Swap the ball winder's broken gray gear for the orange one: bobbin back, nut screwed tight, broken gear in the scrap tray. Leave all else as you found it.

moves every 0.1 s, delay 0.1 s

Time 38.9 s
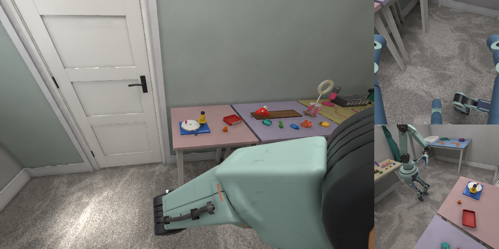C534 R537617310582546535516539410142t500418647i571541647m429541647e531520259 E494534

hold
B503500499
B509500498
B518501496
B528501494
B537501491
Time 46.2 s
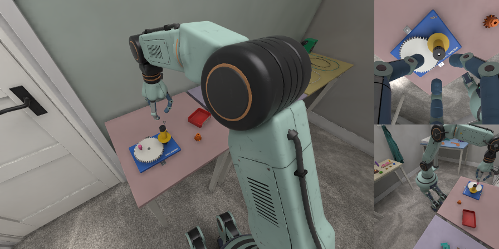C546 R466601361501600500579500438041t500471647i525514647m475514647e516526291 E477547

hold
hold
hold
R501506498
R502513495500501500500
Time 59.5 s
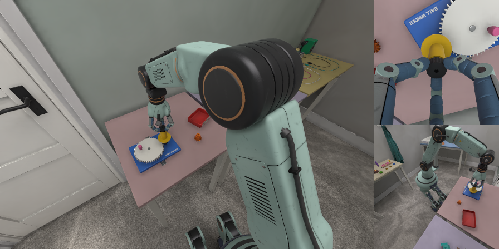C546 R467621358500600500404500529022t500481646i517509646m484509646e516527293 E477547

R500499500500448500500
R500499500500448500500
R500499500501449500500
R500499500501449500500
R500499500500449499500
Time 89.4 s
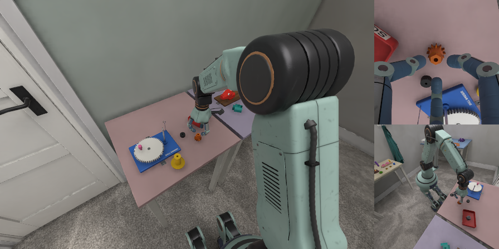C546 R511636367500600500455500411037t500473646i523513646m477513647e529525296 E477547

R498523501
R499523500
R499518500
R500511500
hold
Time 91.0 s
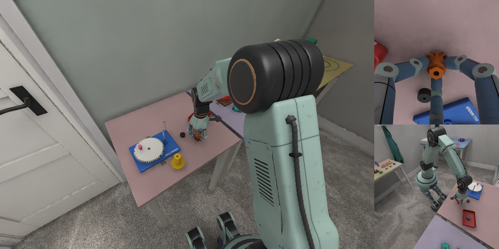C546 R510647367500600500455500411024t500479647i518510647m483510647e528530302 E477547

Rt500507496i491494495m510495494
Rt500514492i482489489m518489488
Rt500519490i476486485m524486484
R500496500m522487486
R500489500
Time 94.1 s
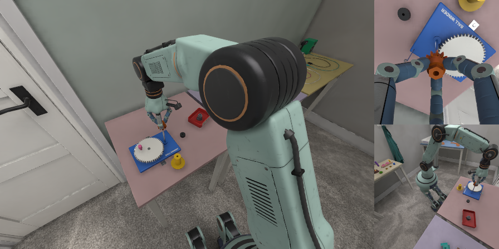C546 R467614358503600500424502435020t500481646i516509646m485508645e516527292 E477547

R501505499503500501500
R501505497505500503500
R502504496506500504500
R503503497505500504500
R501503498
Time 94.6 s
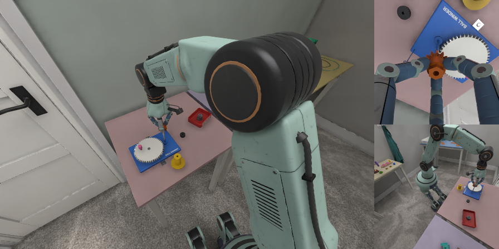C546 R468617357498600507424504435020t500481646i516509646m485508645e519523288 E477547

R500503499
R500502501
R499500501
R498500502
R498500503499500499500
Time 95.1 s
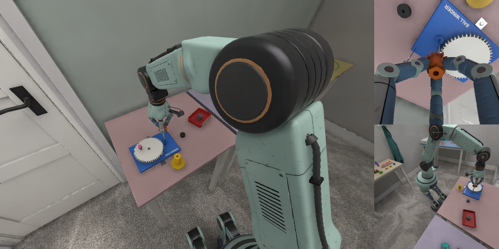C546 R468618357497600508424503435020t500481646i516509646m485508645e518523288 E477547

R498500503494500496500
R498501503492500494500
R499502502495500496500t500519490m520489488
R500502500
hold
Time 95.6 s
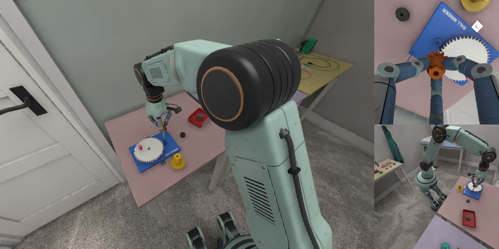C546 R467619358503600500424503435020t500481646i516509646m485508645e515528292 E477547

hold
hold
hold
R500506500
R500513500500499500500
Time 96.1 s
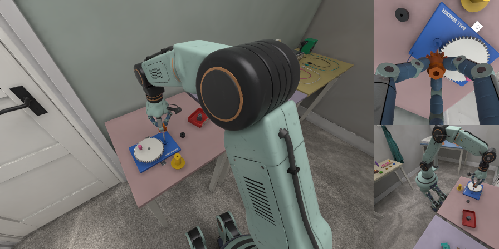C546 R467619358503600500424503435020t500481646i516509646m485508646e515528293 E477547

R500522500
R500528500500499501500
R500530500
R500529500501499500500
R500523500501499500500
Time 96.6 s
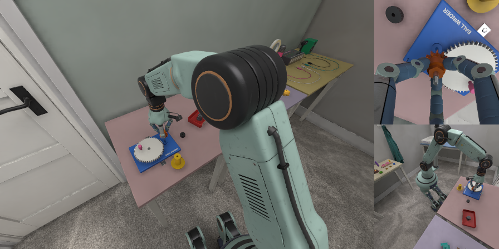C546 R467631358503600500425502434020t500481646i516509646m485508646e513531296 E477547

R500515499
R500507500
R500502500
hold
hold
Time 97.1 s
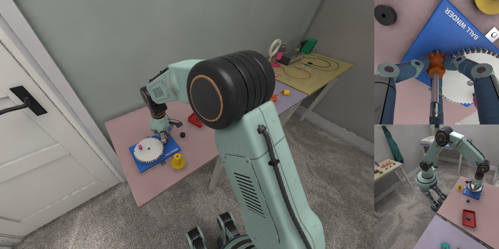C546 R467638358503600501426503433020t500481646i516509646m485508646e511533297 E477547

R500500500
R500502500
R500504500
R500505500
R500504500
R500504500
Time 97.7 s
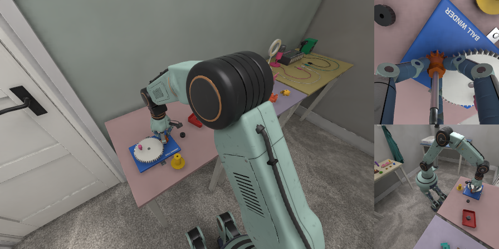C546 R467640358503600501426503433020t500481646i516509646m485508646e511533298 E477547

R500505500
R500505500
R500504500
R500502500
R500501500
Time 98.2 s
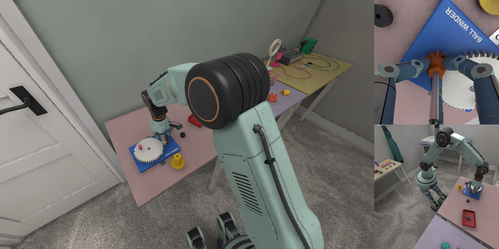C546 R467642358503600501426503433020t500481646i516509646m485508646e511534299 E477547

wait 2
Rt500510496i489492494m510494495
Rt500499500i499500500m501500500
Rt500498500i502501500m498501500
Rt500496500i503502500m497502500
Rt500493500i507504500m492505500
Rt500491500i508504500m491505500
Rt500495500i506503500m494504500
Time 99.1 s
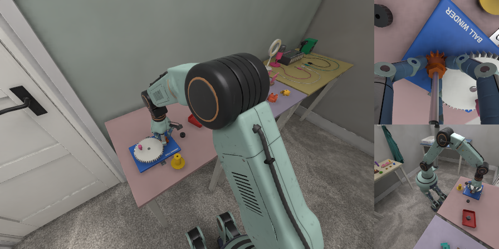C546 R467642358503600501426503433032t500475646i521512646m480511646e510534299 E477547

hold
R500496500
R500489500
R500479500i500500501m500500501
R500469500
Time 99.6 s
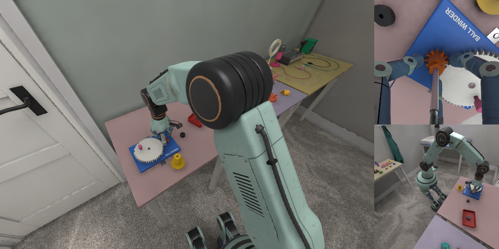C546 R467639358503600501426503433041t500471646i525514646m476514646e511533298 E477547

R500462500
R500460500
R501459498500499500500
R503460495499497500500
R510474485499494500500
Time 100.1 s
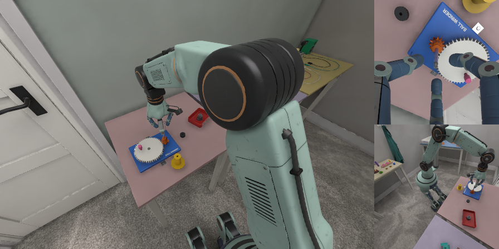C546 R467618357502600501426502432041t500471646i525514647m475514647e515527292 E477547

R518497473499490500500
R523515464500487501500
R524522462500486501500
R523523464499486500500
R521522468499487500500
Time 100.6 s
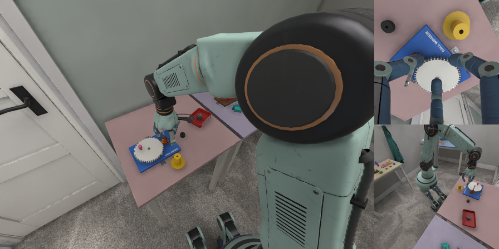C546 R478621341501600501442501418041t500471646i525514647m475514647e524518281 E477547

R517517474499490500500
R512511482499493500500
R506507490499496500500
hold
R500501499500500500500
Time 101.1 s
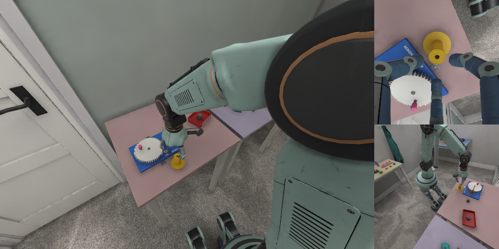C546 R485628330500600500455500411041t500471646i525514647m475514647e529515275 E477547

R500500500
hold
R500504500
R500511500
R501519501
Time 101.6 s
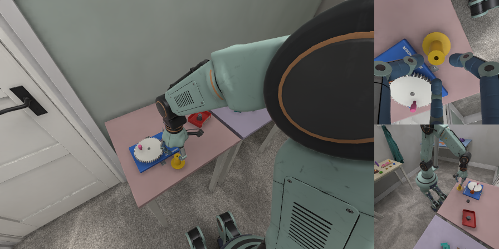C546 R485629330500600500455500411041t500471646i525514647m475514647e529515275 E477547

R501525500
R500525500
R500520500
R500513500
hold
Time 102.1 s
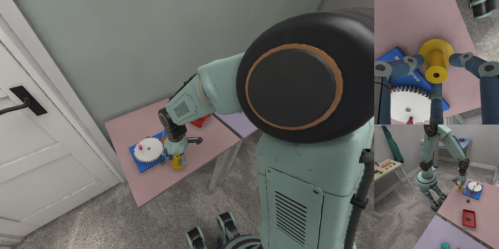C546 R485641330500600500455500411041t500471646i525514647m475514647e524518281 E477547

hold
R501500500
hold
R500500500t500504501i495497500m505497500
hold
Rt500505500i495497500m505497500
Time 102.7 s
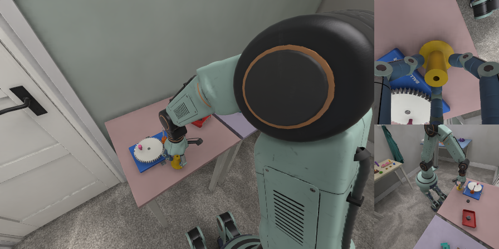C546 R485642330500600500455500411037t500473647i523513647m477513647e524519281 E477547

Rt500506500i495497500m505497500
Rt500506500i495497500m505497500
Rt500506500i495497500m503498500
Rt500504498i494497497m506496497
Rt500510495i486492492m515491492
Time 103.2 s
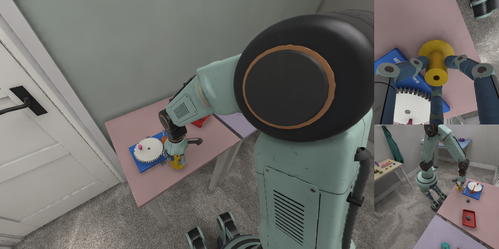C546 R485641330500600500455500411027t500478648i519511648m481511648e524518281 E477547

Rt500515492i480489488m521488487
Rt500513494i484491492m517491491
R500496500i485492492
R500488500
R499477502500501500500m515490492
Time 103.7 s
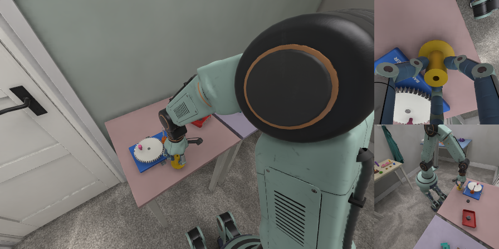C546 R485639330500600500455500411025t500479647i518510647m483511647e525518280 E477547

R497467505500503500500
R492461512500506500500
R486461521500510500500t500514493i483490490m518489490
R482463528500513500500t500515493i481489489m520488489
R480464531500514500500t500517492i479488488m522487487
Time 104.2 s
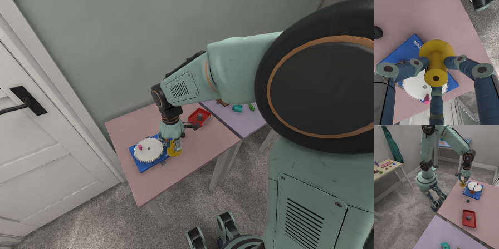C546 R481621337500600500444500417025t500479646i517510646m482510647e527516277 E477547

R480465531500515500500
R480465531500515500500
R481471530500514501500m521486487
R483483528500514501500
R487497521501510500500
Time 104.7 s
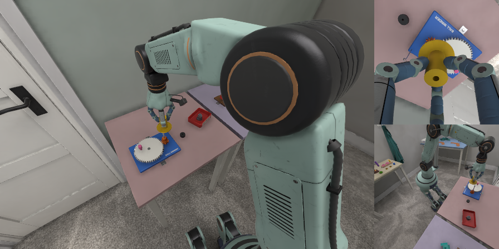C546 R470603354500600500424500435024t500479646i517510646m483511647e521521285 E477547

R493508510501505500500
R498510502
R501507500
hold
Rt500512495i485493493m515489492
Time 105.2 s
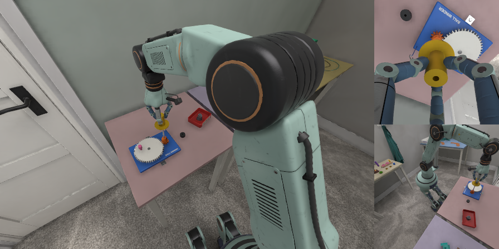C546 R467606358500600500419500441024t500479646i517510646m483510647e518525290 E477547

hold
R500501500
R500503499500500499500i485492492
R500505499
R499506499
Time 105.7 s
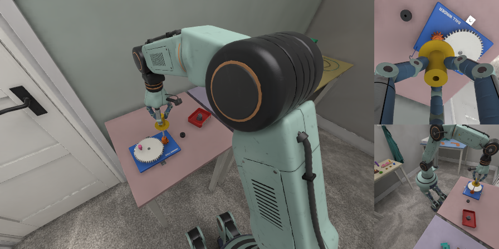C546 R467607358501600501419501441025t500479646i517510646m482510647e518525290 E477547

R500506500
R500505500
R500505500
R500505500
R500505500
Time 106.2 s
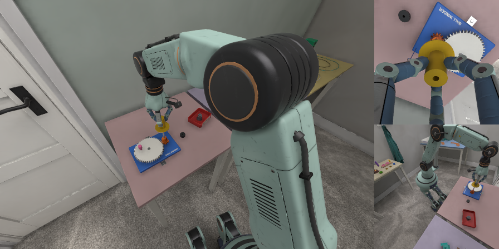C546 R467610358501600501419501441025t500479647i517510646m482510647e517525290 E477547

R501505499501500500500
R501505498503500501500
R502504497504500503500
R503504496505500504500
R503504496505500504500
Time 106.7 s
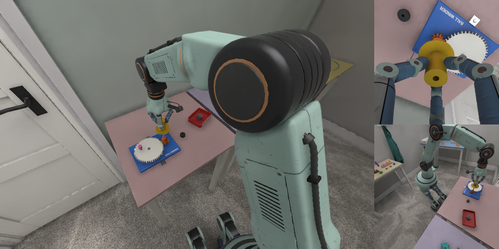C546 R468613357498600505419501441025t500479647i517510646m482510647e518524289 E477547

R502503497503500502500t500513494i485491492m517489491
R501502499t500515493i483490490m519488489
R499502501500500500500t500516492i481488489m521487487
Rt500517492i480488488m522487487
R499501502
